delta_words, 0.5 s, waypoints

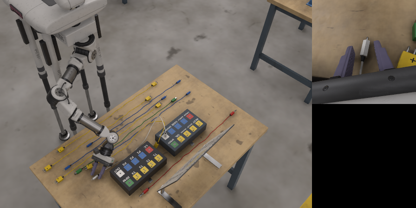R -304 1630 844, -37 58 -73, -89 1 46, 37. Base. Camera 1649, 1 77 64, 100 -1 0

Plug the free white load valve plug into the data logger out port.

R left 2 down 5 near 4 B500500500
